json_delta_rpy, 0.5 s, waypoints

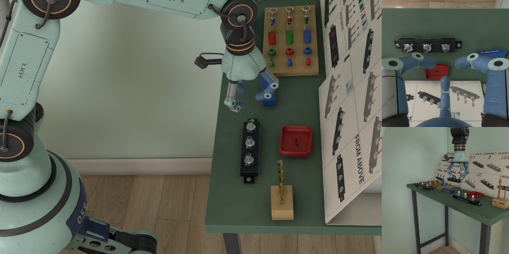R 480 117 116, 1 1 -100, 53 85 1, 37, tips 0 -27 133, 22 14 133, -23 13 133. Camera 552 -797 958, -16 70 -70, 99 8 -15

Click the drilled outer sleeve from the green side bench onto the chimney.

{"arm": {"position": {"x": 0.0, "y": 0.0, "z": 18.0}, "rotation": {"roll": -0.3, "pitch": 0.1, "yaw": 0.1}, "thumb": {"thumb_x": 0.0, "thumb_y": 0.4, "thumb_z": -0.1}, "index": {"index_x": 0.2, "index_y": 0.1, "index_z": -0.1}, "middle": {"middle_x": -0.2, "middle_y": 0.2, "middle_z": -0.1}}}
